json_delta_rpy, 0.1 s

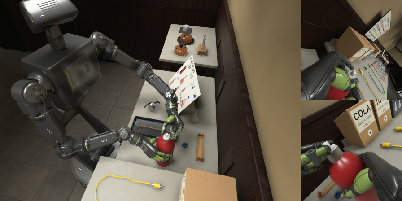R 581 -29 143, 65 64 -41, 71 -71 1, 89, tips 14 -6 124, 21 100 125, 4 96 126, -13 97 122, -28 99 105. L 580 -27 253, -19 -96 -19, -98 18 8, 16, tips 15 -25 124, 15 -69 126, 7 -44 74, -10 -41 66, -21 -40 58. Base. Camera 698 -476 966, -29 63 -72, 90 43 1

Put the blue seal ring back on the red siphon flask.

{"right": {"grip": 0.77}, "left": {"position": {"x": 1.8, "y": 12.0, "z": 3.2}, "rotation": {"roll": 0.4, "pitch": -0.1, "yaw": -0.5}, "grip": 0.21, "thumb": {"thumb_x": 0.1, "thumb_y": 6.2, "thumb_z": 0.0}, "index": {"index_x": -0.1, "index_y": -6.1, "index_z": 0.5}}}
